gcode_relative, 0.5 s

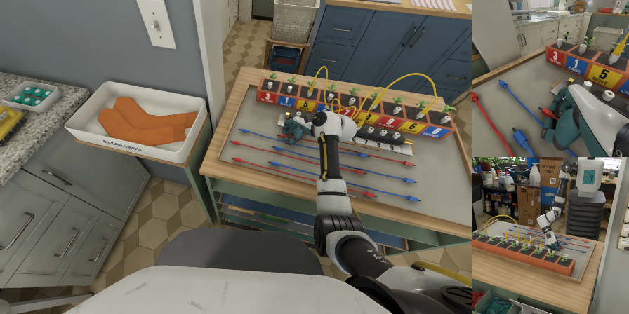R 558 -158 9, -11 54 -83, 99 14 -5, 7, tips 19 31 106, 18 61 107, 7 45 63, -10 43 56, -22 42 51. Base. Head 3 57. Camera 69 1 631, 53 3 -85, 6 -100 0

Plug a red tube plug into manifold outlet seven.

G91 G1 X0.0 Y0.0 Z0.0 A0.0 B0.0 C0.0 S0.1
M100 (thumb) -0.8 4.4 -0.7
M100 (index) 0.5 -6.3 -1.5
M100 (middle) 0.0 -1.1 11.0
M100 (ring) -0.2 -1.9 9.9
M100 (little) 0.3 -2.2 8.4
